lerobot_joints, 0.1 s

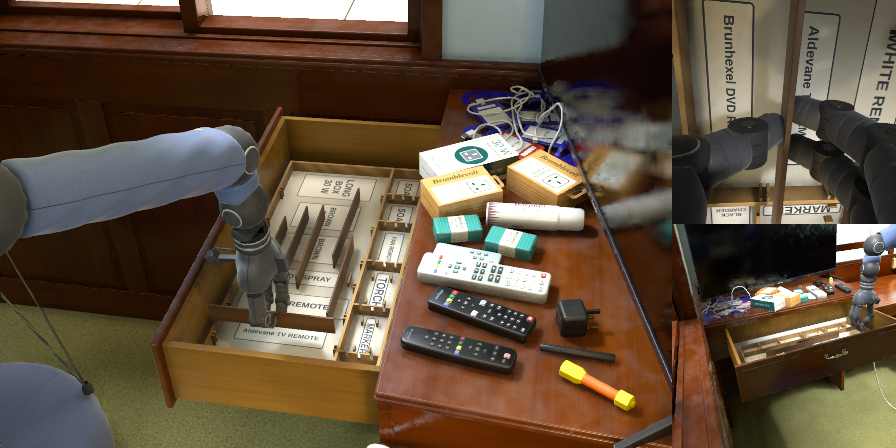R joints 106 50 -122 108 -62 5 74, 739 -316 772, 5 10 -99, 31 94 11, 0, tips 0 -9 176, 15 11 178, -15 10 178. Torso joints 594. Base. Camera 808 -1457 1823, 4 79 -61, 99 -10 -7
{"j1.pos": 106.2, "j2.pos": 49.8, "j3.pos": -122.3, "j4.pos": 107.7, "j5.pos": -61.5, "j6.pos": 4.6, "j7.pos": 74.2, "grip.pos": 0, "thumb_x.pos": 0.0, "thumb_y.pos": -9.1, "thumb_z.pos": 175.8, "index_x.pos": 15.2, "index_y.pos": 10.7, "index_z.pos": 177.6, "middle_x.pos": -15.2, "middle_y.pos": 9.8, "middle_z.pos": 177.8, "t1.pos": 593.9, "forward.pos": 0.0, "left.pos": 0.0, "turn_left.pos": 0.0}

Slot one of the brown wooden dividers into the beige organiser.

{"j1.pos": 106.0, "j2.pos": 49.7, "j3.pos": -122.5, "j4.pos": 107.0, "j5.pos": -61.9, "j6.pos": 5.6, "j7.pos": 73.3, "grip.pos": 0, "thumb_x.pos": 0.0, "thumb_y.pos": 27.6, "thumb_z.pos": 151.1, "index_x.pos": 15.2, "index_y.pos": -19.4, "index_z.pos": 161.2, "middle_x.pos": -15.2, "middle_y.pos": -20.4, "middle_z.pos": 160.6, "t1.pos": 593.9, "forward.pos": 0.0, "left.pos": 0.0, "turn_left.pos": 0.0}
